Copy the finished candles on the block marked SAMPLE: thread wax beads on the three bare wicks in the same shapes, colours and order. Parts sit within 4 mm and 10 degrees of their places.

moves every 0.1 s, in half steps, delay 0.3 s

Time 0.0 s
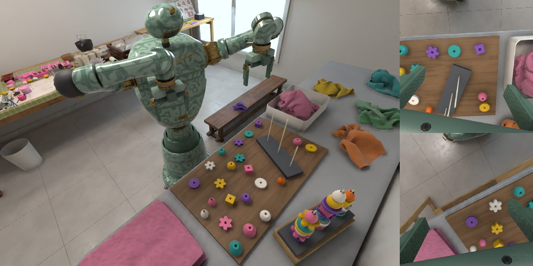C543 R467617404500600500590500544110e396566389 L558610445499600501590500543110e586575508

hold
R498494501 L498494501
R498480504e498480507 L498480504e494472508
R498462504499500498500e496462511 L498462504e490450513
R498448504e496450517 L498446504497500500500e487438513
R497446503e497450515 L497444503e486440509
R500452500e499454514 L500452500e490444506
R502456499e500454513 L502456499e491448505
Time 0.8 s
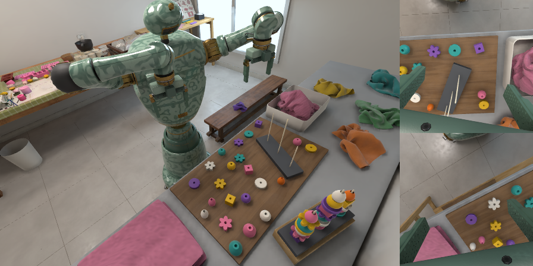C543 R467610404500600500590500544110e396559391 L557602446499600500590500543110e585567510

R502456499e500452513 L500456500e490446503
R500458500e499454511 L498458501e490446503
R500470500e499460508 L500470500502500499500e493452504
R499486498501500502500 L500488497e496472501
hold
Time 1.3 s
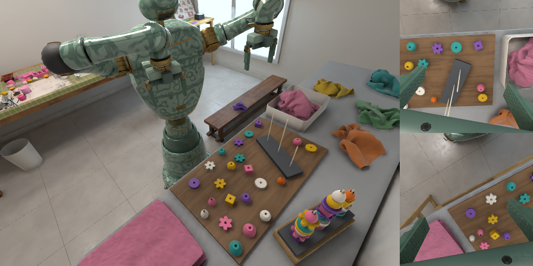C543 R467597404500600500590500544110e395546395 L557590445500600500590500543110e582552512

R500500500
hold
hold
hold
B501497498
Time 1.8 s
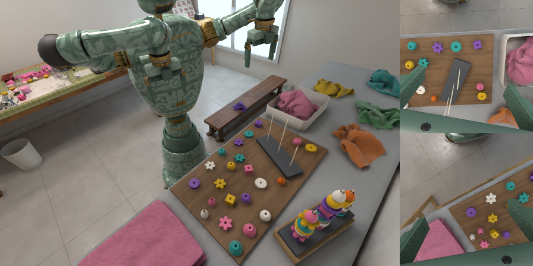C543 R467596404499600501590500544110e395544395 L558589445500600501590500543110e581548512

B505492495
B509485492
B513478488
B516472484
B519466481
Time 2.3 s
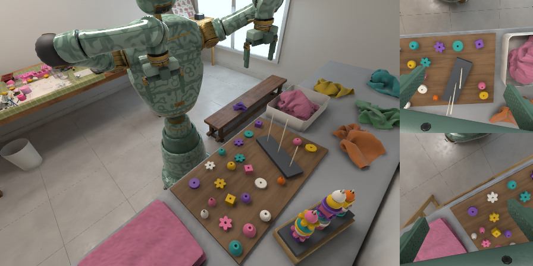C543 R464596401499600500591501542110e392543393 L555589441500600501591500542110e579548507

B521462479
B523458476
R499500498 B525455475
B525454475
B526453474
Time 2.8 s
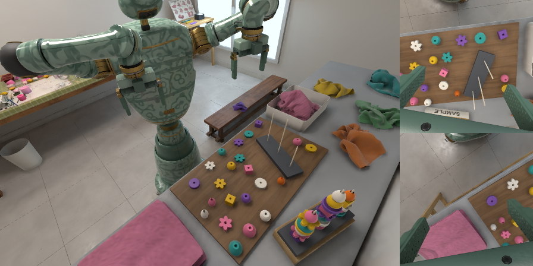C543 R444596383499600500593501536110e371543380 L537589416500600501594500535110e566548480

L500498503 B525455474
B524457476
B522460478
B519465481
B517470483
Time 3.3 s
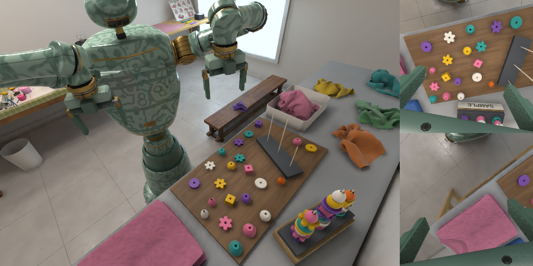C543 R416596361499600501596500527110e343543365 L512589385500600501596500527110e547548447

B513477487
B510483490
B506490494
hold
hold
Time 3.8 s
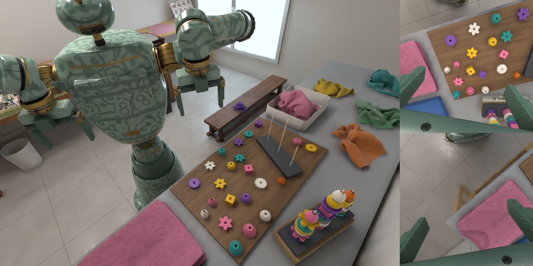C543 R398596349500600501598500521110e326544358 L495589368500600501598499521110e534548428

hold
hold
hold
L500500500
L506504500499504498500
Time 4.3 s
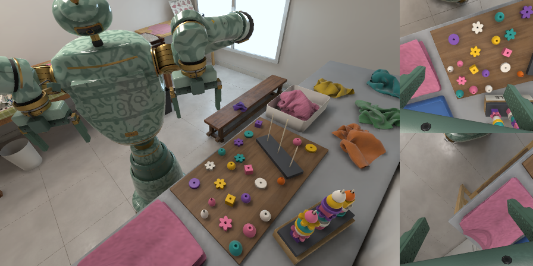C543 R397596349499600501598500521110e325543358 L494589368500600501598500521110e533548427

L515512496500510497500
L526524491502520493500
L541536487502528490500e512538493
L555546485503534487500e515550493
L568558488504540483500e516554497
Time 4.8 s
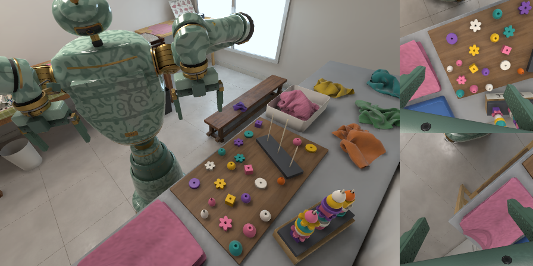C543 R397596349499600501598500521110e325543358 L497592366503600501599497513110e534550426

L580566493507544481500e517558504
L588570499513548478500e518562509
Re500500500 L599574509518550475500e514566514
L608572519522550474500e514562523
L611568533528548471500e512560527
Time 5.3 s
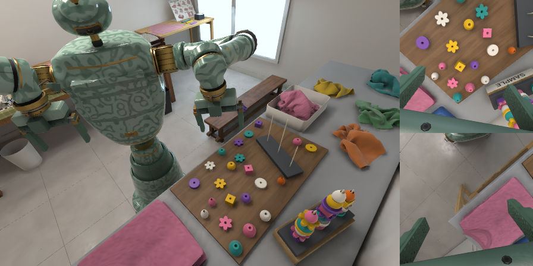C543 R397596349499600501598500521110e325544358 L516608364518598504595484474110e538565426

L613562544534546472500e510554531
L609552552538544471500e507548533
L604540559542540473500e505540535
L594528562542534475500e504530533
L581518560540528479500e504522533
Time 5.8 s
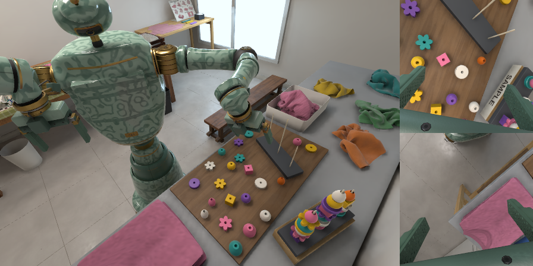C543 R397596349499600501598500521110e325544358 L545625372544588516569478431110e541580433

L566508551537524482500e502518527
L550502541530518486500
L536500530522512489500
L520500517513506494500
L508498506506502498500
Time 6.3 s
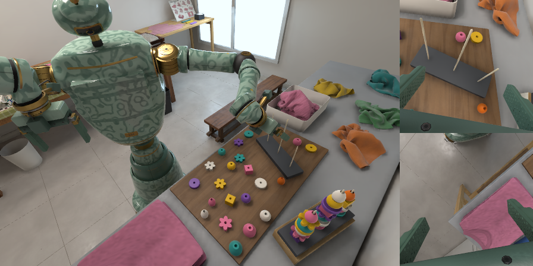C543 R397596349499600501598500521110e325543358 L565630386564571530546496411110e542586442

hold
hold
hold
hold
hold
L498498501
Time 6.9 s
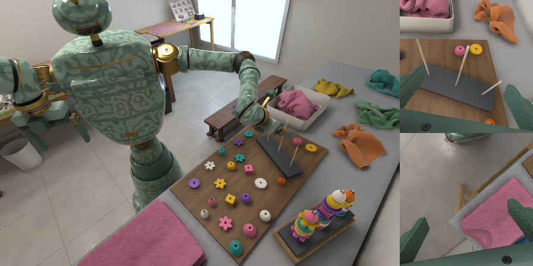C543 R397596349499600501598500521110e325543358 L568630389567567532544500410110e542586442

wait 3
L487516472500512500460
L474534441500522500460
L466544422500528500460
L465546417499530498485
L462546414499532498500
L459544414500530500500
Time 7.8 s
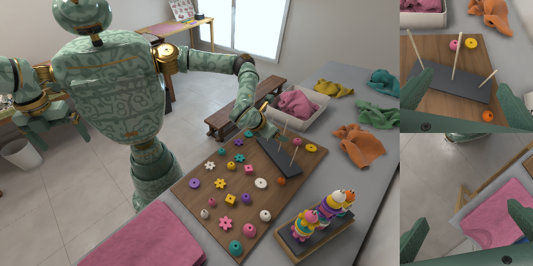C543 R397596349499600501598500521110e325543358 L564635381570567526534500406070e540591436

L457544414500530500500
L455544412499532498500
L452542412499532498500
L451540413498530501500
L451538413498530501500
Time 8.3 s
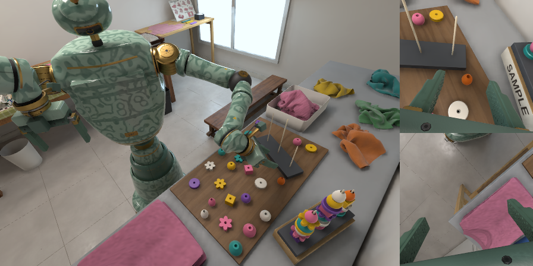C543 R397596349499600501598500521110e325543358 L554647358574567506507501400059e533601422

L450538412499530498500
L448538413499530498500
L448536413498530501500
L452534418498528501500
L457530427499526498500
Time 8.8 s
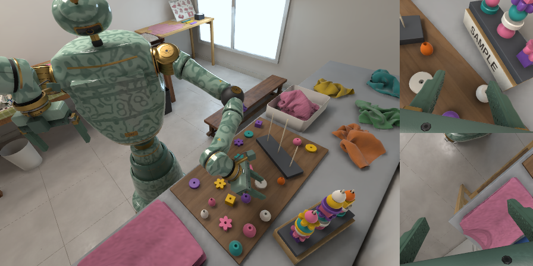C543 R397596349499600501598501521110e325543358 L541658334573567486481501402059e523608408

L467524442499520498500
L478516461498514501500
L489508481
hold
hold
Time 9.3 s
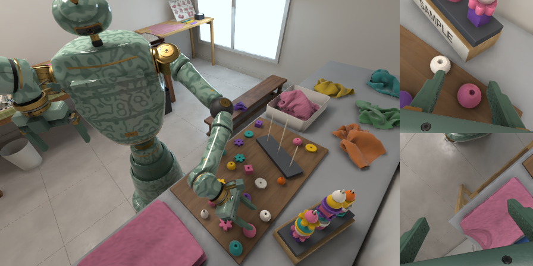C543 R397596349499600501598500521110e325543358 L530667316569566471461501408059e513611398

hold
L503510500
L506524498
L509540498
L510546497
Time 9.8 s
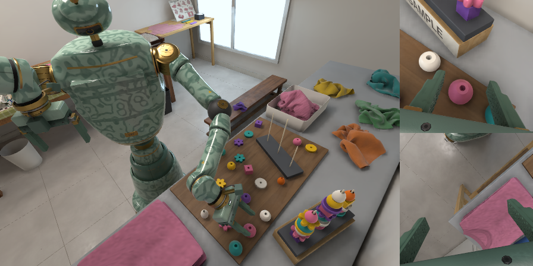C543 R397596349499600501598500521110e325543358 L529667314568567469459500409059e512611398

L506542498
L500532500
L498518501
L500508500
hold
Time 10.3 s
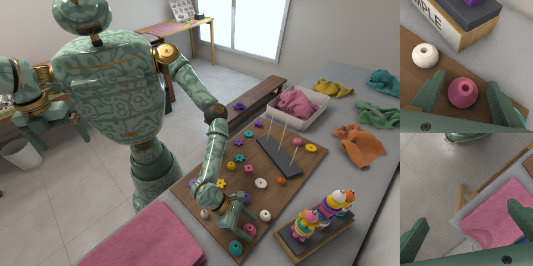C543 R397596349499600501598500521110e325543358 L531678313568567469459500409059e508614396

hold
hold
L501498502500500500472
hold
hold
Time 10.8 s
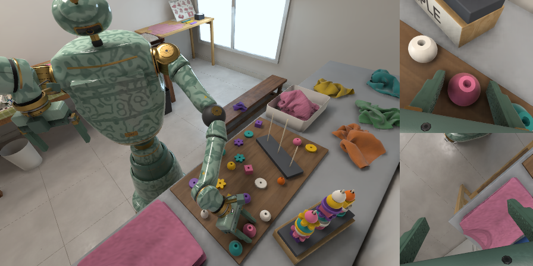C543 R397596349499600501598500521110e325543358 L531680313568567469459500409059e507615396

hold
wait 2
L503472510500498500500
L508444522500494500500
L523432549500490500500
L536434574500484500500e568474553
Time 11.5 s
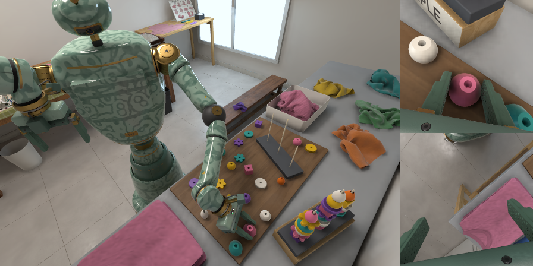C543 R397596349499600501598500521110e325543358 L531680314568567469459500409042e509614397

L542438587500482500500e569472560
L542440590502482499500
L543440592502482499500
L545440591500482500500
L544442593500482500500
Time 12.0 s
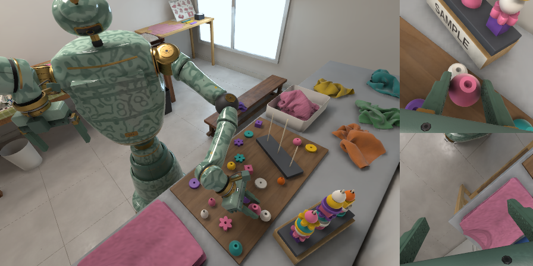C543 R397596349499600501598500521110e325544358 L539663330571567477469499405042e525608411

L543442592502482499500
L542440590503482500500
L543440592501482502500
L541440593500482500500
L541440593500482500500
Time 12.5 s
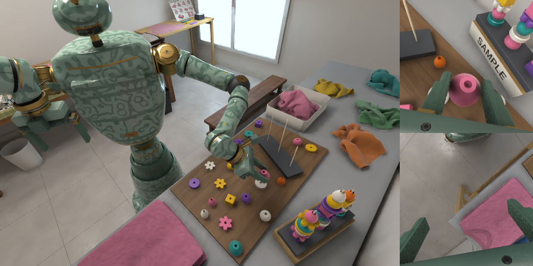C543 R397596349499600501598500521110e325544358 L550647354574566487484499401042e537599429

L541440593502482499500
L539440590503482500500
L538442589501482502500
L537448584500484500500
L530460567500488500500
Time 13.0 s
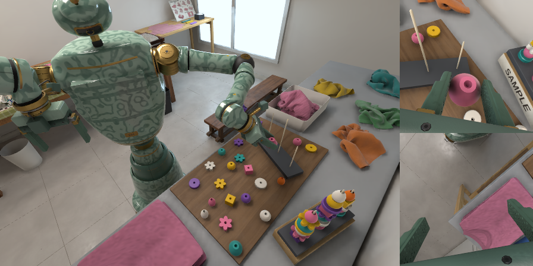C543 R397596349499600501598500521110e325544358 L561631378575566499499500400042e542585449

L520472546500492500500
L511486522
hold
hold
hold
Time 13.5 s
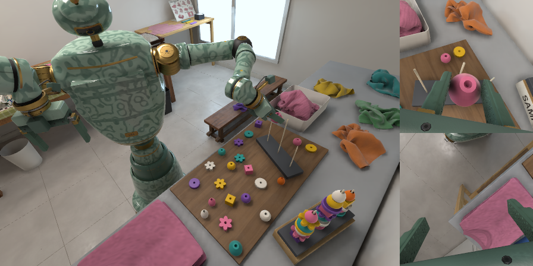C543 R397596349499600501598500521110e325544358 L569621394574567507509499400042e541576462

L518498503
L537500503
L546502506
L544504505500500500500
L532504504
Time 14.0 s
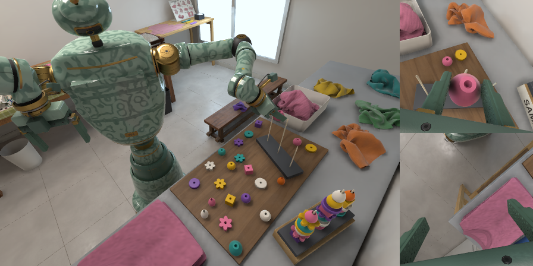C543 R397596349499600501598500521110e325544358 L573621395574567507510500400042e541576463

L518506503
L507508502
L501514502
L498522501
L498532501
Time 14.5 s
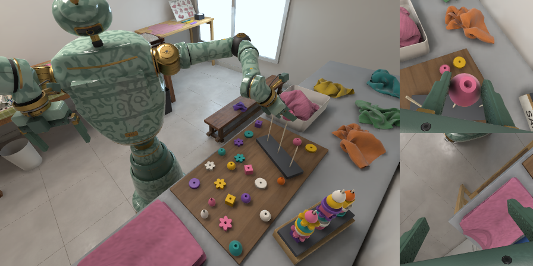C543 R397596349499600501598500521110e325544358 L581623396574567507510500400042e541575464

L500548500
L500562500
L500582500
L502598499
L502606499
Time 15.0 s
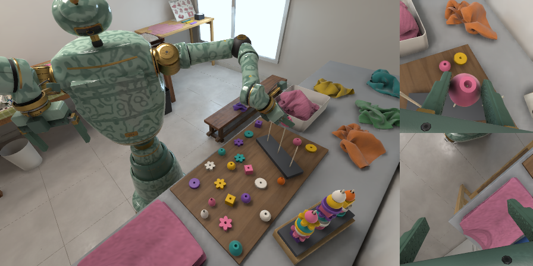C543 R397596349499600501598500521110e325544358 L581633396574567507510500401042e542578462

L500606500
L502606499
L502600499
L502576499e496534470
L502556499e496520477
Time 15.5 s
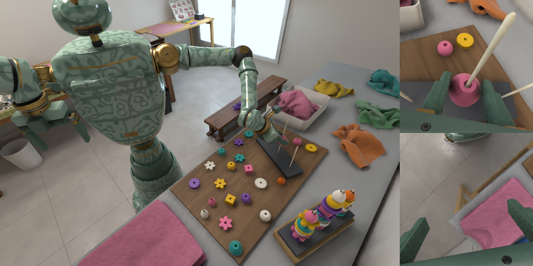C543 R397596349500600501598500521110e325544358 L581661396574567508510500401042e542588454

L502532499
L502518499
hold
hold
L500500500500500500500
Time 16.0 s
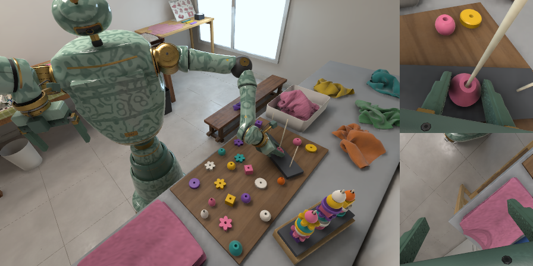C543 R397596349499600501598500521110e325543358 L581675396574567508510500401042e541594449

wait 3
L500500500500500500513
hold
L500498500
L477478498498498501500
L452456499498494501500
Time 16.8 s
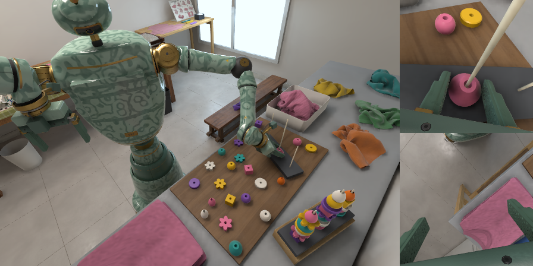C543 R397596349499600501598500521110e325543358 L581675396574566508510501401055e541594449

L441452520500484500500
L445464546500474500492
L455478571500466500500
L461490587500462500500
L469496594502460499500
